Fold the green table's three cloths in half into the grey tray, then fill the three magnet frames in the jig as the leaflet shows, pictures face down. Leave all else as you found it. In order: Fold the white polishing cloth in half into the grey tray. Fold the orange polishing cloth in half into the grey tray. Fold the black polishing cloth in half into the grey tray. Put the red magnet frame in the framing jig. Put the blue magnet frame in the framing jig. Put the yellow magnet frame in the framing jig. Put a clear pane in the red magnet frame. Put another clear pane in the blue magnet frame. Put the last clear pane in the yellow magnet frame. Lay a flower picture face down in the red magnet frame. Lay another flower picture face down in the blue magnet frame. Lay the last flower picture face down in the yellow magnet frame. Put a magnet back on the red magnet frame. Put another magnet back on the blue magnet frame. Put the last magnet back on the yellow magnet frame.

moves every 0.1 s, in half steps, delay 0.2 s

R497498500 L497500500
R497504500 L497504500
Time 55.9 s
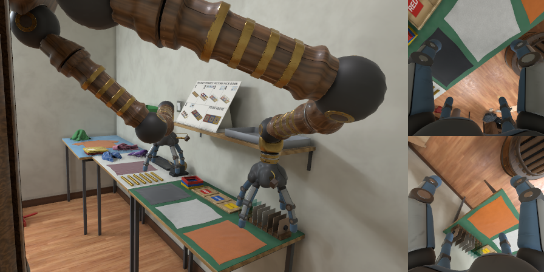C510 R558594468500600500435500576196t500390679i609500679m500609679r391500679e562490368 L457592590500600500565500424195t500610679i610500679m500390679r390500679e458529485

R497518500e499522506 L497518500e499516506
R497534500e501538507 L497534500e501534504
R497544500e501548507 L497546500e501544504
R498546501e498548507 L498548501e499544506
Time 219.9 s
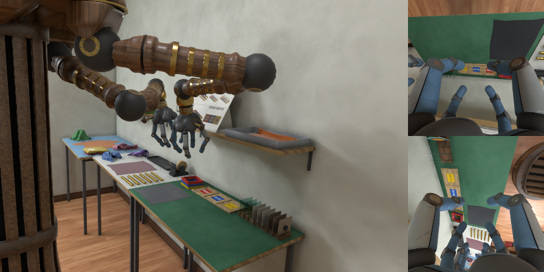C510 R488566562512596525402508516077t500451679i548500679m500548679r452500679e538482461 L462565599528596502406527519077t500548679i548500679m500452679r452500679e440513494

R460548559498500504500 L460548559498500504500e513532569
R461548561498500504500 L461548561498500504500e511530570
R462548562498500504500 L462550562498500504500e508530569
R462548562498500504500 L464550561498500504500e506528569
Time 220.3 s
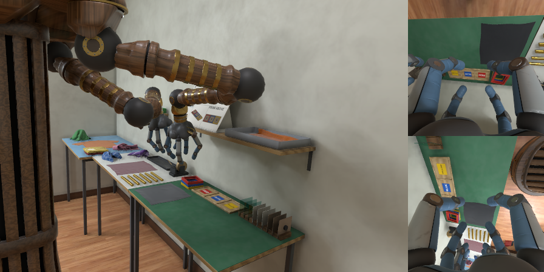C510 R480577575509597522401505516077t500451679i548500679m500548679r452500679e534491477 L454576612525597500405524518077t500548679i548500679m500452679r452500679e443520509

R464548561498500504500 L464550558498500504500e503528569
R463550559498500504500 L466550557497500502500e500528568
R464552561501500504500 L467550556497498502500e497526568
R467552561501500504500 L469552555496498505500e496524566
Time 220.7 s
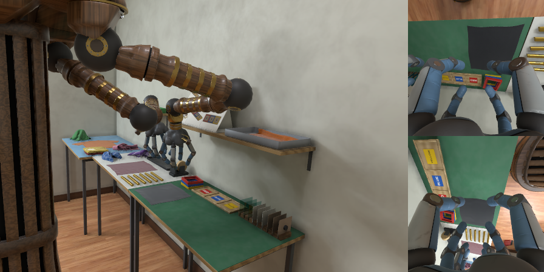C510 R473587587506598520401503516077t500451679i548500679m500548679r452500679e529497489 L447587624522598498404522518077t500548679i548500679m500452679r452500679e444524520

R468552560499500506500 L472552552496500505500e493524566
R470552559499500506500 L475552550495500504500e490522566
R473556559499500508500 L483554546495500504500e489520564
R475558560500500510500 L487558543494500505500e488518560
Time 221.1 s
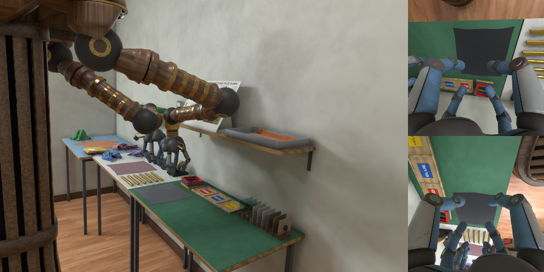C510 R465601603501598518401498516077t500451679i548500679m500548679r452500679e519507505 L441600637518598493403519517077t500548679i548500679m500452679r452500679e442531538

R480560556500500510500 L494560535494500505500e489516557
R485562552500500510500 L500562530494500505500e486514554
R487566548502500509500 L502568526494500505500e484516551
R489570541503500508500 L502570522494500502500e481516548
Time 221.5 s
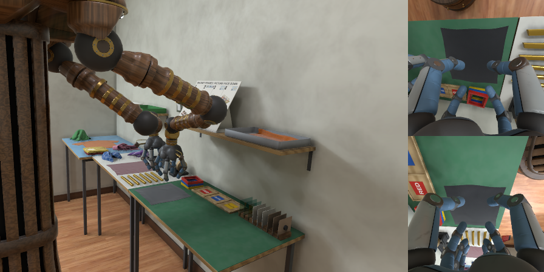C510 R460615615493598516402491516077t500451679i548500679m500548679r452500679e508515514 L439614646514598487403516516077t500548679i548500679m500452679r452500679e440535551

R492568526502500506500 L501566514496500501500e483516536
R498556517 L501556507e484516525
R499540508501500502500 L501542502e488512514
R498526501 L499526498
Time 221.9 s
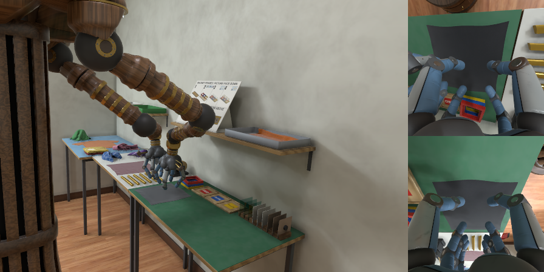C510 R459630623489598516402486516077t500451679i548500679m500548679r452500679e499523519 L440629649512598483402515516077t500548679i548500679m500452679r452500679e436538559

R500512497 L499512498
L500502497500500500500
R500498497
hold
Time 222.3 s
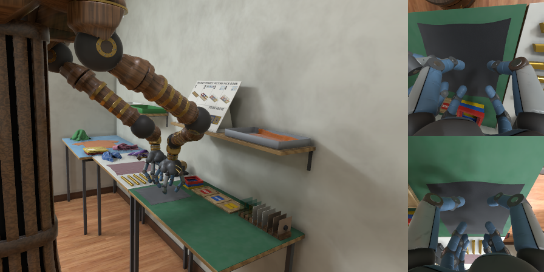C510 R459634623488598516402486516077t500451679i548500679m500548679r452500679e497525520 L440633650513598483402515515077t500548679i548500679m500452679r452500679e435539560

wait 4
R500498497 L502498496
R502498496
hold
hold
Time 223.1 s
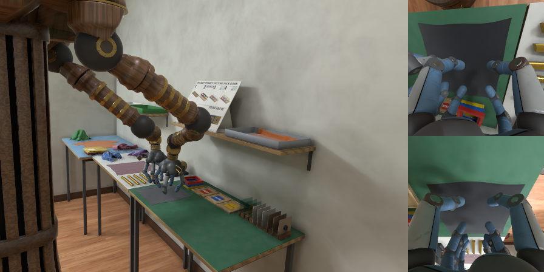C510 R459634623488598516402486516077t500451679i548500679m500548679r452500679e497525520 L440633649513598483402515516077t500548679i548500679m500452679r452500679e435539559

hold
R499500498 L499500498
R499504498 L499504498
R500510497 L497510500
R499514496 L497514500
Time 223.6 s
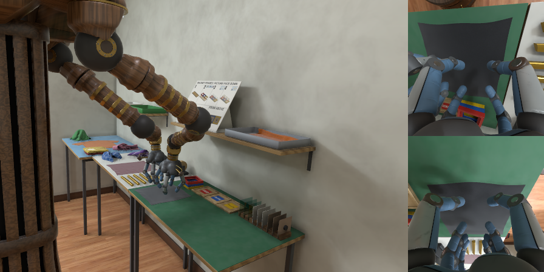C510 R459634623488598516402486516077t500451679i548500679m500548679r452500679e497525520 L440633649513598483402515516077t500548679i548500679m500452679r452500679e435539559

R499518496 L497518500
R500522497 L497520500
R500520497 L499518498
R500514497 L500514500
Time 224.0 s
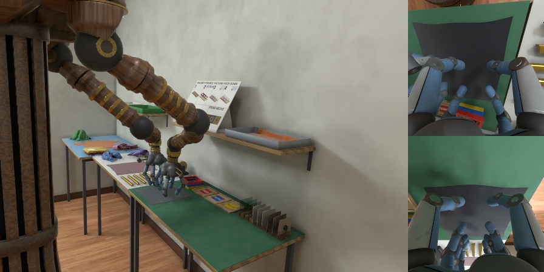C510 R459639623488598516402486515077t500451679i548500679m500548679r452500679e495527520 L440638650512598483402515516077t500548679i548500679m500452679r452500679e433541561

R500510497 L498510501
R499506496 L497506500
R499502496
hold
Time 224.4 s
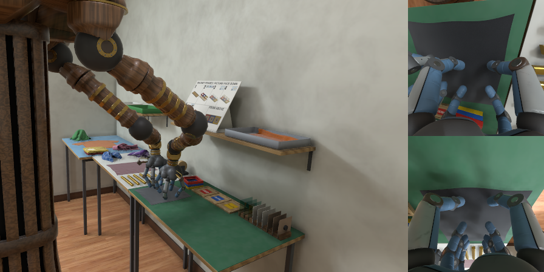C510 R459642623488598516402486515077t500451679i548500679m500548679r452500679e494528520 L440641650512598483402515516077t500548679i548500679m500452679r452500679e432542562

L500498497
hold
L499500498
R500502500 L499504498
R498506501 L499508496
R497508500 L501508494
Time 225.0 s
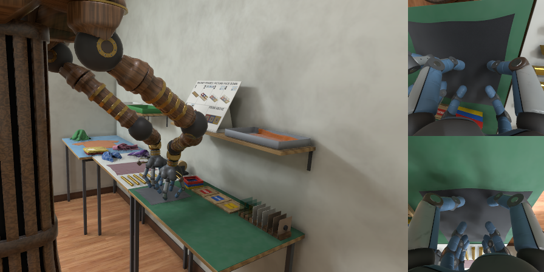C510 R459642622488598516402486515077t500451679i548500679m500548679r452500679e494529520 L440641650512598483402515516077t500548679i548500679m500452679r452500679e432542562

R496508498 L502508496
L502508496
R496506498 L502508496500500500500
R497504500 L503506498
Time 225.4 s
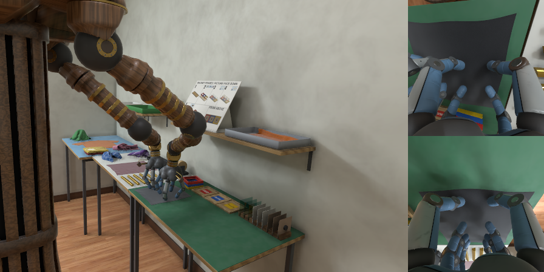C510 R459643623489598516402486516077t500452678i548500679m500548679r452500679e492529521 L439643650512598483402515515076t500548678i548500679m500452679r452500679e431543562

Lt500501501
L500504497
Rt500500501i500500501 Lt500501501r499501501
hold
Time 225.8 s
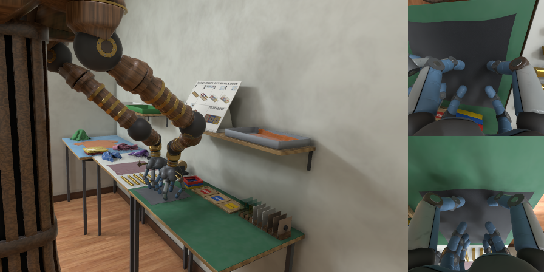C510 R459643623489598516402487516077t500452679i549500679m500548679r452500679e492529521 L440643650511598484402514516076t500548679i548500679m500452679r452500679e431543561

Lt500502501
R496504498
Lr499501501
Rt500499500
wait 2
R498504497t500505500i495500500m500495500r504500500 Lt500496500i495500500m500505500r505500500
R499504496 L500504500t500495500
R499504496t500505500i494500500m500495500r504500500 L498506501m500505500r505500500
R498504494t500506500i494500500m500495500r504500500 L498504501t500495500i495500500m500505500r506501500
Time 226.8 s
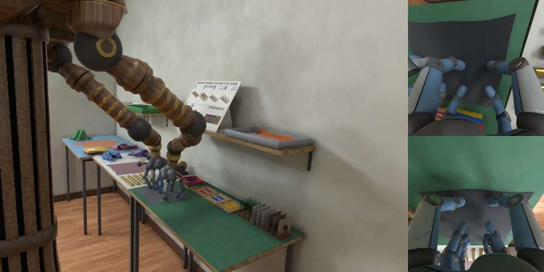C510 R460643622489598516402487516072t500454679i546500679m500545679r454500679e493529520 L439643650511598484402514515071t500546679i545500679m500455679r454499679e431543561

R497504492i494500500m500495500r504500500 L498504501t500495500i495500500m500505500
R498506494t500506500i494499500m500495500r504500500 L498506501t500495500m500505500r506502500
R501506494t500506500i494499500m500495500r504500500 L497506500t500495500i495500500m500505500r506502500
R501504494t500506500i494499500m500495500r504500501 L496504501t500495500i495500500m500505500r506502500
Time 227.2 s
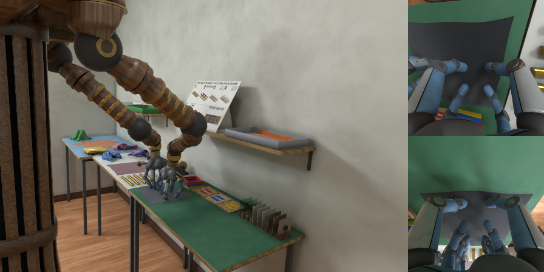C510 R460643622489598516402487515061t500459679i541501679m500539679r459500679e493529520 L439643651512598484402514515060t500541679i540500679m500461679r458498679e431543562

R501504494t500506500i494499499m500495500r504500500 L497504502t500495500i495500500m500505500r506502500
R502506496t500506500i493499499m500495500r505500500 L500506503t500495500i495500500m500505500r506502500
R502506496t500506500m500495500r506500500 L498504501t500495500i495500500m500505500r506502500
R498504494t500505500i495499500m500495500 L498504501t500495500i495500500m500505500r506502500
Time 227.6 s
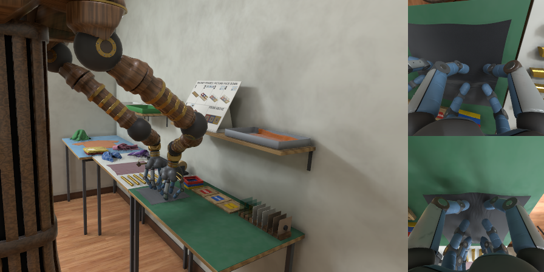C510 R461643621489598516402486516048t500467679i535501679m500534679r463500679e494530519 L438643652512598484402514515049t500535679i535500679m500466679r464498679e430544563

R498504494t500505500i495499500m500495500r505500500 L496504501t500495500i495500500m500505500r506502499
R498504494t500506500i495499500m500495500r506500500 L496504501t500495500i495500500m500505500r506502499
R497504492t500505500i495499500m500495500r506500500 L496504501t500495500i495500500m500505500r506502500
R499504493t500505500i495499500m500495500r506500500 L498504501t500496500i495500500m500505500r505501500
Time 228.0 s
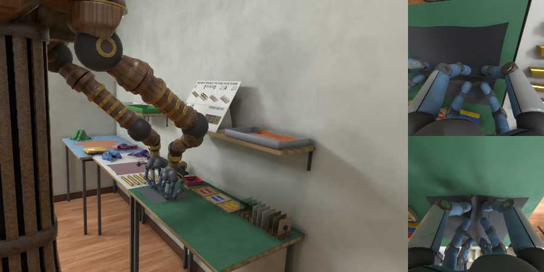C510 R461643620489598516402486516036t500473679i530501679m500528679r469500679e495530518 L438643652512598484402514515037t500529679i529500679m500472679r470499679e430544564

R501504494t500505500i495499500m500494500r506500500 L498504501t500496500i495500500m500506500r505501500
R501506494t500504500i495499500m500494500r506500500 L497504502t500496500i495500500m500506500r506501500
R502504496t500504501i498499500m500494500r506500500 L497504502t500496501i495500500m500506500
R505504496t500504500i501498500m500494499r506500499 L496506501t500496501i494500500m500506500r506502500
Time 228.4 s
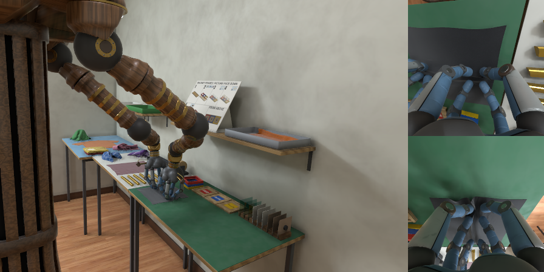C510 R461644619488598516402486516022t500480678i525502679m500522679r476500679e495530517 L437644653512598484402515515026t500524679i523500679m500478679r475498679e430544565

R505504496t500504500m500494499r506500499 L496506501t500495500i494500499m500507499r506502499
R504504495t500505500m500494499r506500499 Lt500495500i494500500m499507499r506502500
R502504493m500495500r505500500 L498506501t500495500i494500500m499507499r506501500
R502506493t500504500m500495500r505500500 L498504501t500495500i495500500m499507499r505501500
